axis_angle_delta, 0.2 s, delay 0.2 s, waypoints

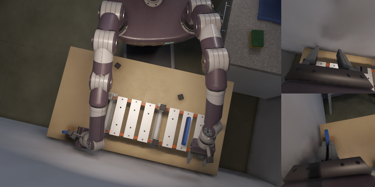R 575 -420 141, -16 -62 -77, -97 25 0, 11. L 715 160 270, 67 -18 -72, -26 -97 0, 59. Base. Camera 560 -82 1522, -13 0 -99, 4 100 0

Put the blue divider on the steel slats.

right position: -3.7 3.8 4.5; rotation: -0.01 0.00 1.00 13.8; gripper: 0.0
left position: 0.0 0.0 0.0; rotation: -0.75 0.66 -0.04 0.7
base: 0.0 0.0 0.0
